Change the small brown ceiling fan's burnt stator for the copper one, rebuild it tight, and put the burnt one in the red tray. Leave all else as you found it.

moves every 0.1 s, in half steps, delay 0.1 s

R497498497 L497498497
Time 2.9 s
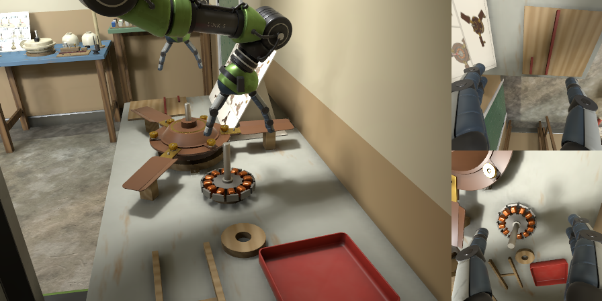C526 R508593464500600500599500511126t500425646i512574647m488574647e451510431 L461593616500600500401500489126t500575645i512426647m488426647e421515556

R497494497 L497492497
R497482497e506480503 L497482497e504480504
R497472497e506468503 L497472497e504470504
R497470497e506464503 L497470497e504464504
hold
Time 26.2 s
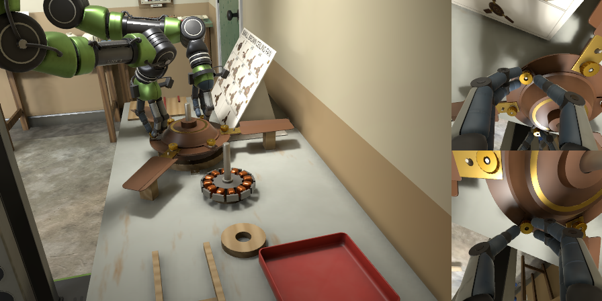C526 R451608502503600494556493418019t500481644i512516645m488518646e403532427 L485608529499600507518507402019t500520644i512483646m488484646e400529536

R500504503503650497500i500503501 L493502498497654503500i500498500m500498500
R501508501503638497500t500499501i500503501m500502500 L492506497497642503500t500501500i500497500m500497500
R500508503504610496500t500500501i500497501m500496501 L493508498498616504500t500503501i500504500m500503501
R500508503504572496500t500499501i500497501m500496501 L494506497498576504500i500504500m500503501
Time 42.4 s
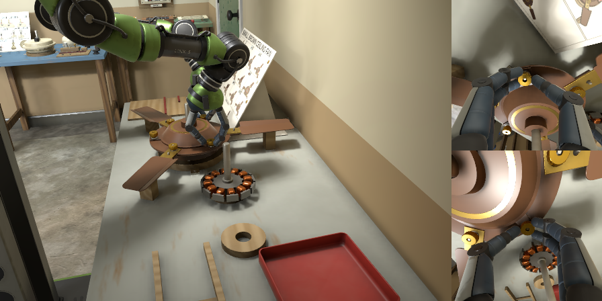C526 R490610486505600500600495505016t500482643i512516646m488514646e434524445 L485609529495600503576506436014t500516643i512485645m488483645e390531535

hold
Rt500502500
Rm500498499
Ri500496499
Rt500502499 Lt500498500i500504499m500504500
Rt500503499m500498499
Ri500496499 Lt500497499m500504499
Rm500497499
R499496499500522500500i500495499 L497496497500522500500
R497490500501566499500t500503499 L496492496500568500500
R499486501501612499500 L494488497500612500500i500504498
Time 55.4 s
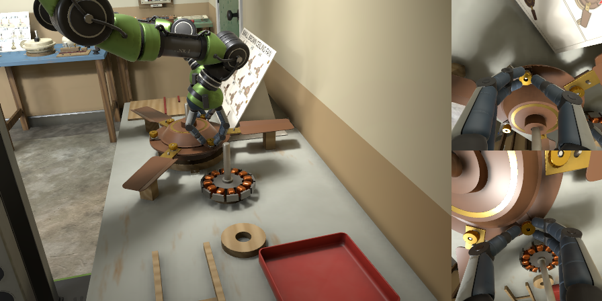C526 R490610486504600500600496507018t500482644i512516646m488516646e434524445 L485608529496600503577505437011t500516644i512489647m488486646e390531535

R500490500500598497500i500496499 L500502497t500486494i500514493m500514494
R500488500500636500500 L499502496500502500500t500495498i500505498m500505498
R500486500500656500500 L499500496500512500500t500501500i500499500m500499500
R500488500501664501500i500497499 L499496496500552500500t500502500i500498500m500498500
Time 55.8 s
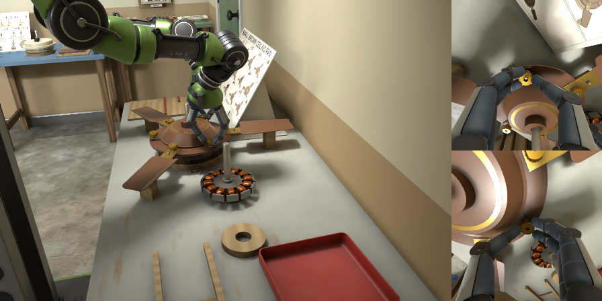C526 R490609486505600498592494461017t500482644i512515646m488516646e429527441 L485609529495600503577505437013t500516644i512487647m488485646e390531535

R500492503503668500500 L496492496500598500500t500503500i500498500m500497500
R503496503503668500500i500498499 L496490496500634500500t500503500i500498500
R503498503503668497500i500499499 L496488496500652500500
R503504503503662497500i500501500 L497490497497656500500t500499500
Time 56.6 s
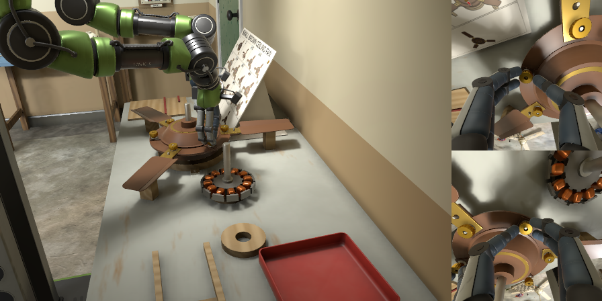C526 R491609486497600494455493411018t500479645i512513647m488515647e411531432 L485608528503600506459507409020t500519645i512482647m488481647e408527536

Rt500502499i500498499m500498499 L494506500498580504500t500496501
R497500503501476499500t500511496i500492496m500492496 L494504500500540503500t500495500i500506500m500501500
R497500503500430500500t500519492i500486493m500486493 Lt500497499i500503499m500503499
R496498504500388500500t500521490i500483492m500483492 L497500500500508500500t500489495i500510495m500510496
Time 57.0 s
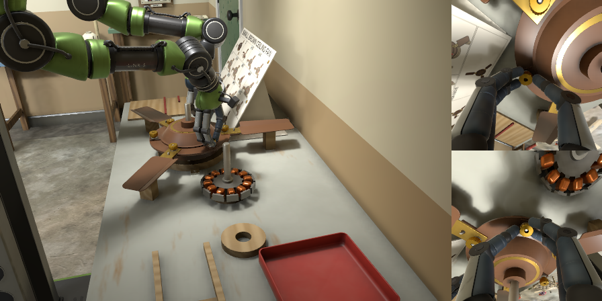C526 R491610486498600495451495413013t500482644i512510646m488513646e411531432 L484609528504600504424506436015t500517646i512487648m488483647e413525535

R494498503500360500500t500520491m500484493 L497496500t500482491i500517492m500518493
R493496501501344499500t500519492 L497494500501480501500t500479489i500519491m500519492
R492496500503336500500i500485493 L500494500500432500500t500484493i500514494m500515494
R493496498501332501500 L500494500500384500500
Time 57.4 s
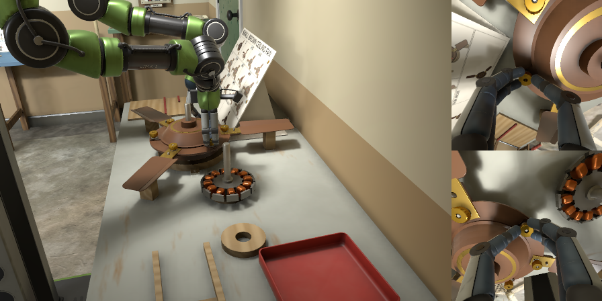C526 R491610486502600494520494402011t500483644i512509645m488512645e420530435 L484609528504600504425505434011t500515644i512489646m488485646e412526536

R492496497501332501500 L500494500500352500500t500482491i500515493m500517493
R492496497500332503500 L500494500500338500500t500480490i500516492m500518492
R492496494500332503500 L500494500500332500500
R493496493498356504500t500511496i500492497m500491497 L500494500499330499500i500515493
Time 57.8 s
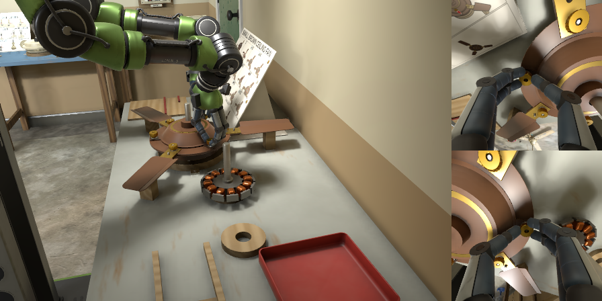C526 R491610486507600499589493454011t500483644i512509645m488512645e430526442 L485609528500600507489507401011t500515644i512489646m488486646e402529536

R493496493498404504500t500501500i500499500m500499500 L500496500499330499500
Rt500498500i500501500m500501500 L500496497497352497500
Rt500497500i500501499m500502499 L500496497499400496500
Rm500501499
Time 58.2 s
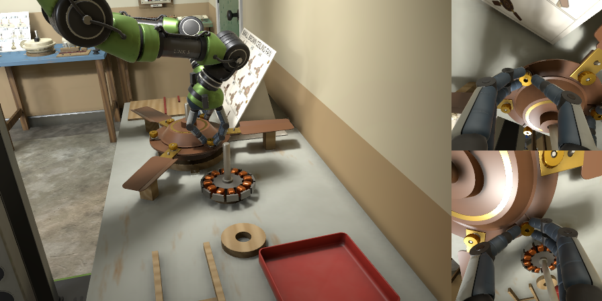C526 R490609486505600502600495505016t500481644i512514647m488515646e434524445 L485608529494600504567507426010t500515644i512490646m488486646e392531535

Rt500499500
Rt500502500
Rt500503500i500496498
Lt500482492i500514494m500517493
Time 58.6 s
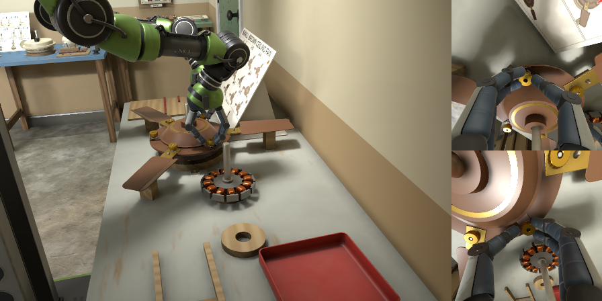C526 R490609486504600502600496506018t500481644i512515646m488517646e434524445 L485608529495600503577506437010t500515644i512489646m488485646e390531535

R499498496499524499500i500495498m500498499 L499490496t500487495i500510496m500513495
R500492497499570499500 L497474497t500485493i500512495m500515494
R500488500499614499500 L495464513500498500500t500482492i500514494m500517493
R500486500499646499500i500495498 L491466544t500480491i500516493m500519492
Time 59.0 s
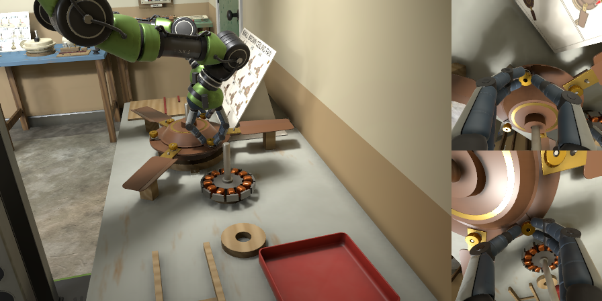C526 R490609486505600500599496489016t500482644i512514646m488516645e432525443 L485606529495600503577506437011t500515644i512489646m488485646e389531535

R499488499499660499500i500495498 L487492572500496500500t500482492i500515494m500517493
R499490499500666500500i500495498m500499500 L485536587t500487495i500511496m500514495
R500494500500668500500 L485580584500496500500
R501498501503668500500m500501500 L489610570
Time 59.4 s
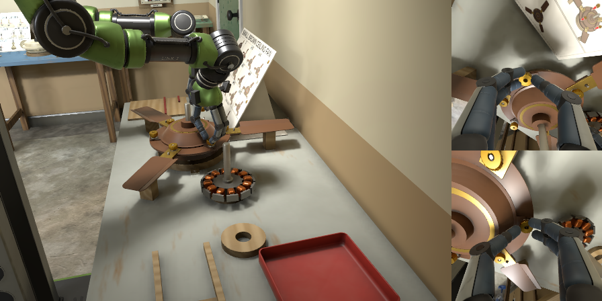C526 R490608486504600495560494421014t500482644i512511644m488515645e423529437 L484606538495600503578505438011t500515644i512489646m488485646e389531536

R501502501503666500500t500502499i500499500 L492612551t500484493i500513494m500516493
R501506501503662497500 L495594530t500482492i500514493m500517492
R501510501503644497500t500497501i500504502m500498501 L497568514t500488495i500510496m500512495
R501510501504602496500t500496502i500505502m500499501 L497540503t500497499i500502499m500503499
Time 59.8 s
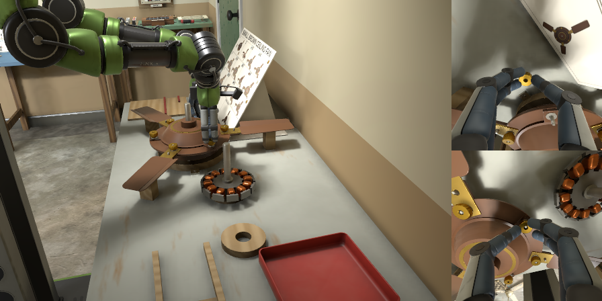C526 R491608486498600493479493403013t500482643i512510644m488516645e413531432 L483623547495600503579506439011t500515644i512489646m488485646e396530538

R501510501504560496500t500496502m500498501 Lt500501500i500498500m500499500
R501504501503530497500m500497501 L499506499t500502500i500497500m500497500
R501500501500502497500m500496500 Lt500503500i500497500m500497500
R499500501500458497500t500506498i500496499m500497498 Lt500505500i500494500m500495500
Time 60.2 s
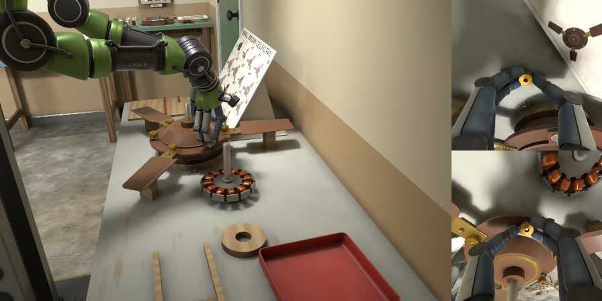C526 R491609486497600496447495416019t500478646i512515646m488514647e411531431 L483627547495600503579506439016t500518645i512486646m488483646e397530539

R497500500499414499500t500515494i500490496m500490495 L497496500t500505500i500491500
R497498500500376500500t500522490i500484493m500485492 L499484501t500502500i500494500
R497498500501352501500t500516493i500488495m500489495 L499468499t500501501m500499500
R494496500503340500500t500514495i500491497m500490497 L495436494
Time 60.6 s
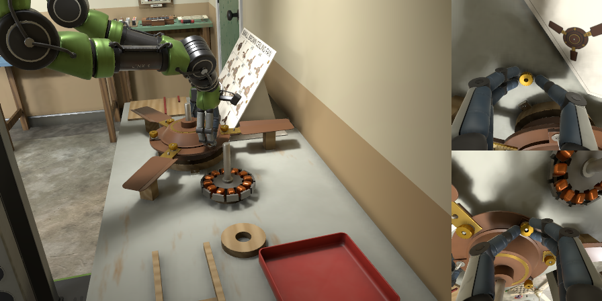C526 R491610486500600493487493401012t500482644i512511645m488512645e416530434 L483626547495600503579506439026t500522645i512479646m488478646e396530538

R494496500504334502500t500515494i500489496m500488496 L488406484500502500500t500501500i500499500m500499500
R494496497503332503500t500518493i500487495m500486495 L474394466500528500500t500501500
R494496497501332501500t500518492i500486494m500485493 L462402450500562500500
R493496495500332503500 L447424431500596500500
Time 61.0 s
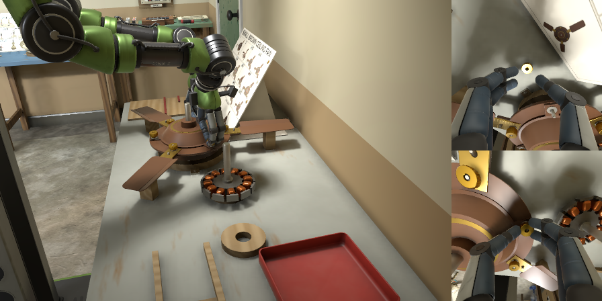C526 R491610486505600496567494426012t500483644i512511645m488512646e427528439 L481613544496600503575505434028t500523645i512478646m488478647e388531536

R495496494500336503500t500516494i500488495m500488495 L438444416500618500500
R495496494498374504500t500507498i500495498m500495498 L430456404499632501500
R495496494498428504500t500499500i500501500m500501500 L425464395499638501500
R494494497500508503500t500498500i500501500m500502500 L422468392499640501500
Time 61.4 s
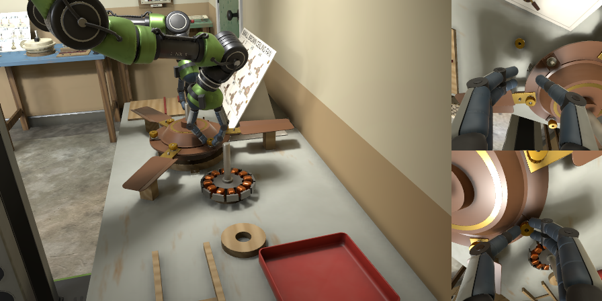C526 R490610486506600501600494498013t500482644i512513646m488512646e434524445 L472604532499600506525506403028t500523645i512478647m488478647e383531535

R496490498500576500500t500497500i500501500m500502500 L419472389499640501500
R499488501500628500500t500498500 L418472391499640501500
R499486501500652500500t500501500i500499499 L419472392500638503500
R500488503501664501500t500503500 L426486399498622504500
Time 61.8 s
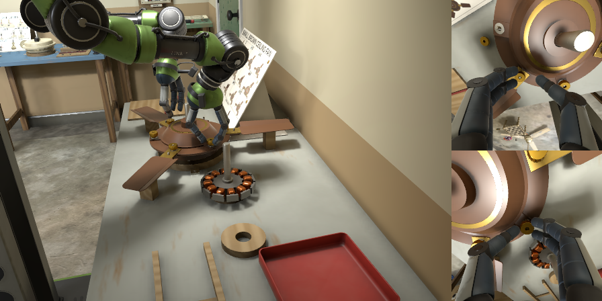C526 R490608486506600498593494464019t500480644i512516646m488515646e429526441 L460599516504600506453507412028t500523645i512478646m488478647e381532534

R500492503503666500500 L434506411498600504500
R501494504503668500500 L452526436498574504500
R501498504503668500500t500502499 L470540462499552501500
R503502503503662497500 L487534482499532501500
